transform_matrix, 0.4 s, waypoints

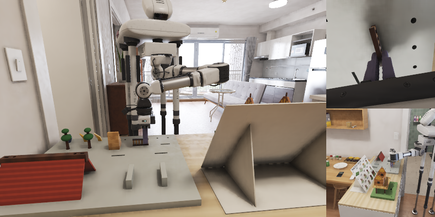R 542 -191 44, 0 0 -100, -96 27 0, 8. Base. Camera 1195 -348 344, -91 34 -23, 35 94 -1
matrix: -0.268 -0.963 0.002 0.542 -0.963 0.268 0.003 -0.191 -0.003 -0.001 -1.000 0.044; gripper: 0.008
base: 0.000 0.000 0.000

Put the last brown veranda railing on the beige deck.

matrix: -0.268 -0.963 0.003 0.542 -0.963 0.268 0.003 -0.191 -0.004 -0.002 -1.000 0.053; gripper: 0.000
